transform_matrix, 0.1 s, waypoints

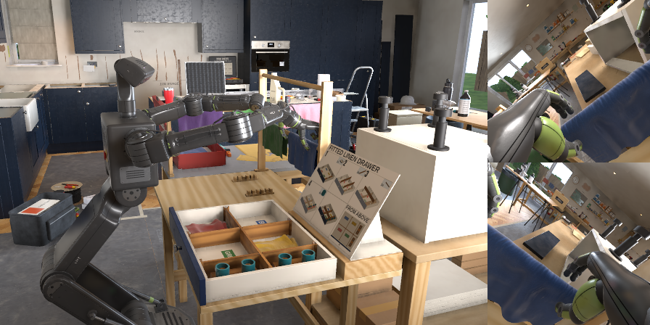R 741 -144 298, 35 0 -94, 94 0 35, 45, tips 14 17 125, 24 78 126, 6 77 125, -10 40 66, -21 39 60. L 755 69 296, 34 -5 -94, -93 13 -34, 46, tips 14 -16 124, 24 -77 125, 6 -78 125, -10 -41 66, -21 -39 59. Base. Camera -169 -1615 717, 36 89 -28, 93 -38 0
right matrix: -0.005 0.938 0.346 0.741 1.000 0.004 0.003 -0.144 0.001 0.346 -0.938 0.298; gripper: 0.045; thumb: 0.014 0.017 0.125; index: 0.024 0.078 0.126; middle: 0.006 0.077 0.125; ring: -0.010 0.040 0.066; little: -0.021 0.039 0.060
left matrix: -0.136 -0.931 0.340 0.755 -0.991 0.126 -0.050 0.069 0.003 -0.344 -0.939 0.296; gripper: 0.046; thumb: 0.014 -0.016 0.124; index: 0.024 -0.077 0.125; middle: 0.006 -0.078 0.125; ring: -0.010 -0.041 0.066; little: -0.021 -0.039 0.059
base: 0.000 0.000 0.000

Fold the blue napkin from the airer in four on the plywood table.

right matrix: -0.009 0.940 0.340 0.741 1.000 0.010 -0.001 -0.144 -0.004 0.340 -0.940 0.298; gripper: 0.034; thumb: 0.015 0.024 0.125; index: 0.024 0.073 0.126; middle: 0.006 0.072 0.125; little: -0.021 0.039 0.059
left matrix: -0.145 -0.929 0.340 0.755 -0.989 0.138 -0.046 0.069 -0.004 -0.343 -0.939 0.296; gripper: 0.035; thumb: 0.015 -0.023 0.124; index: 0.024 -0.072 0.125; middle: 0.006 -0.074 0.125
